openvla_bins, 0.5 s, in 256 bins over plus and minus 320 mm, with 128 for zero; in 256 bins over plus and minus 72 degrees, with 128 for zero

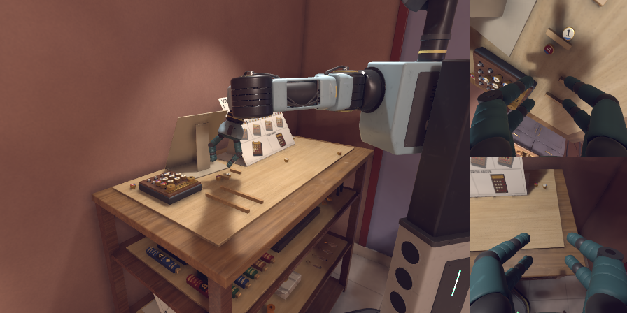R 609 -151 1258, -59 40 70, 66 -25 70, 49, tips 19 -32 131, 19 32 131, -19 32 131, -19 -32 131. L -45 12 938, -31 94 12, 95 32 -6, 40, tips 19 28 131, 19 -28 131, -19 -29 131, -19 29 131. Base. Camera 418, 0 -95 -33

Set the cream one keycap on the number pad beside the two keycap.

128 128 128 128 128 128 110 128 128 128 128 128 128 128 128 128 128 128 128 130 133 147 100 184 137 92 128 128 128 128 128 128 128 128 128 128 128 128 128 128 128
